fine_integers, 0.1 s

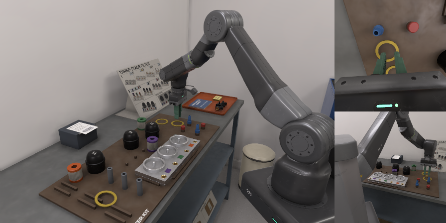R 230 -603 62, 0 1 -100, 73 69 1, 19. Base. Camera 615 435 543, -28 -88 -38, -95 30 0
22958,-60326,6249,-12399,-28848,-99,1853,0,0,0

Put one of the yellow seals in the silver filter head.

22686,-61497,4464,-12419,-28877,8,1854,13,-3,0
